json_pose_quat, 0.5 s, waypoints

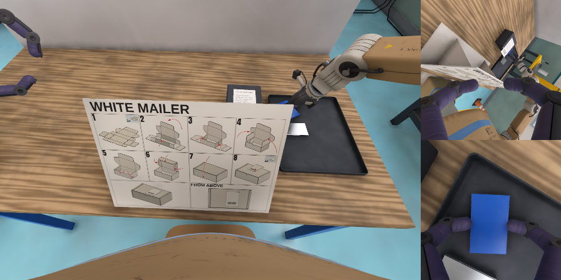R 565 -287 4, 31 15 -94, 42 -91 -1, 45, tips 0 -33 130, 0 28 130. L 368 295 330, 27 -67 -69, 62 -43 66, 32, tips 0 25 130, 0 -24 130. Base. Head 0 57. Camera 92 2 536, 54 0 -84, 0 -100 0
{"right": {"position": [0.565, -0.287, 0.004], "rotation": [0.042, -0.961, -0.214, -0.171], "gripper": 0.045, "thumb": [0.000, -0.033, 0.130], "index": [0.000, 0.028, 0.130]}, "left": {"position": [0.368, 0.295, 0.330], "rotation": [0.393, 0.845, 0.362, -0.006], "gripper": 0.032, "thumb": [0.000, 0.025, 0.130], "index": [0.000, -0.024, 0.130]}, "base": [0.000, 0.000, 0.000], "head": [0.001, 1.002]}

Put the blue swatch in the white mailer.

{"right": {"position": [0.564, -0.288, 0.022], "rotation": [0.040, -0.961, -0.214, -0.170], "gripper": 0.029, "thumb": [0.000, -0.028, 0.129], "index": [0.000, 0.022, 0.129]}, "base": [0.000, -0.001, -0.001]}
